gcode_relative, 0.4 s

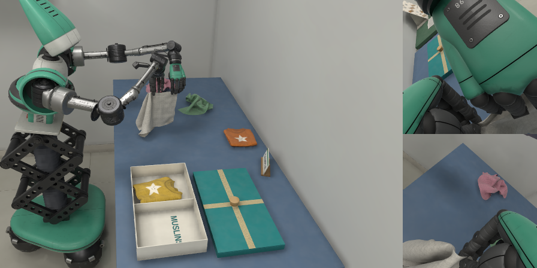R 519 -34 229, 0 -5 -100, -3 100 -5, 0, tips 15 39 123, 21 49 125, 5 50 126, -12 48 122, -28 49 109. L 619 -31 229, -1 0 -100, -3 100 0, 0, tips 15 -39 124, 22 -50 125, 4 -47 126, -13 -47 122, -28 -49 109. Base. Camera 384 -1653 990, 20 83 -52, 98 -20 7

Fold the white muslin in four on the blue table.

T1 G91 G1 X0.7 Y0.5 Z27.3 A-6.1 B-0.4 C0.0 S0.0
T2 G91 G1 X-1.1 Y-0.1 Z27.3 A0.5 B0.3 C0.0 S0.0
